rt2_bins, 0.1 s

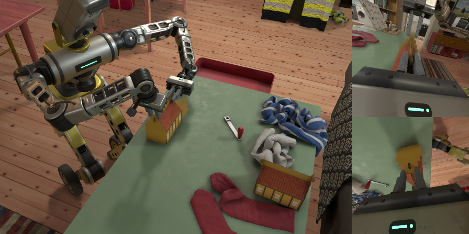R 458 56 873, -12 28 -95, -92 -40 0, 23. L 404 184 841, 41 -91 -2, -91 -41 0, 14. Base. Camera 1144 -462 1663, -54 49 -68, 67 74 0

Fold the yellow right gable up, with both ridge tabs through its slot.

0 128 128 128 128 128 128 205 126 132 128 128 128 128 223 128 128 128
